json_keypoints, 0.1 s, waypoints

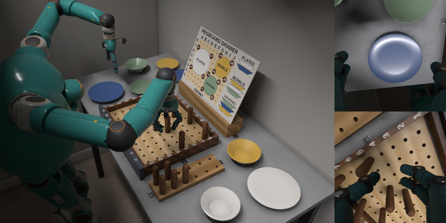R 483 -245 155, 0 0 -100, -96 28 0, 31, tips 0 -25 145, 12 24 147, -12 24 146. L 374 316 166, 0 0 -100, 0 -100 0, 126, tips 0 75 145, 12 -74 147, -12 -74 147. Base. Camera 199 -1130 974, 24 74 -62, 95 -32 -2
{"right": {"points": [483.1, -244.5, 274.8, 507.2, -252.2, 154.7, 457.9, -237.7, 154.8], "thumb": [0.0, -24.9, 145.5], "index": [11.5, 23.6, 146.8], "middle": [-11.5, 23.6, 146.4]}, "left": {"points": [374.0, 315.6, 285.9, 374.4, 242.7, 165.8, 374.1, 388.8, 166.0], "thumb": [0.0, 75.1, 145.4], "index": [11.5, -74.0, 146.6], "middle": [-11.5, -74.0, 146.6]}, "base": [0.0, 0.0, 0.000]}

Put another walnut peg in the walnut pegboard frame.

{"right": {"points": [484.4, -274.7, 273.9, 507.7, -284.2, 153.8, 460.1, -266.4, 153.9], "thumb": [0.0, -24.5, 145.4], "index": [11.5, 24.2, 146.7], "middle": [-11.5, 22.9, 146.3]}, "left": {"points": [373.6, 315.5, 285.8, 373.8, 242.3, 165.9, 373.6, 388.4, 165.8]}, "base": [-0.2, 0.3, 0.000]}
